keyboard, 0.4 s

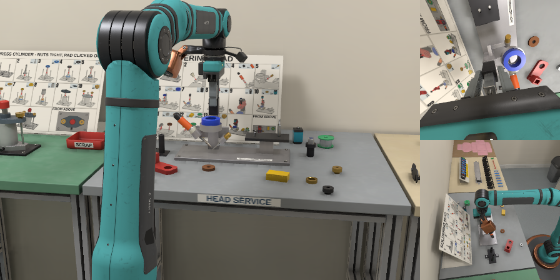R 13 311 1463, 0 100 0, -16 0 -99, 35. Camera 468, 0 28 96, 100 0 0

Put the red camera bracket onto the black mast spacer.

> a1 r49 x1
